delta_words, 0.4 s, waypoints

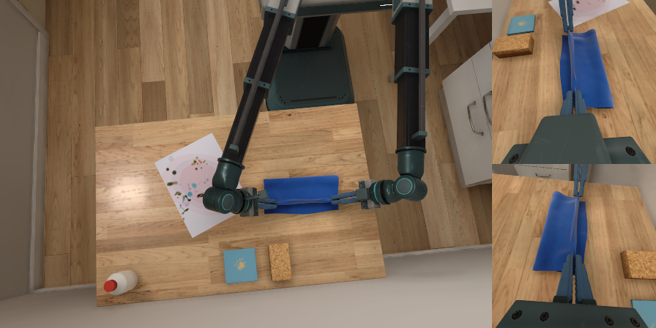R 84 1125 118, 64 77 4, 6 0 -100, 4. L 282 1125 131, -64 77 -4, -6 0 100, 4. Camera 1172, 0 98 21, 100 0 0

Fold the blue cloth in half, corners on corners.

R down 1 tipaway 0 close 1 L right 0 tipaway 0 close 2
